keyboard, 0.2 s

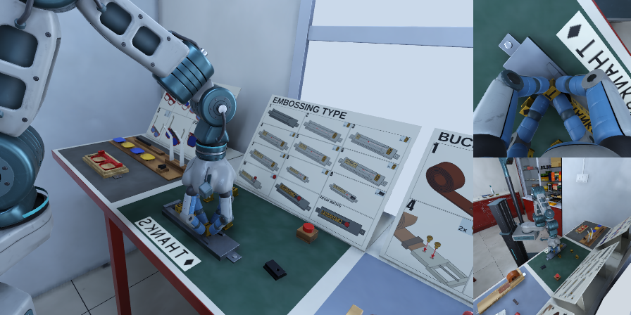R -38 362 501, 0 100 0, -71 0 70, 15, tips 0 -18 157, 20 0 157, 0 16 156, -19 0 156. Base. Camera 401, 3 38 93, 100 -7 0

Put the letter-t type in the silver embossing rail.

> z5
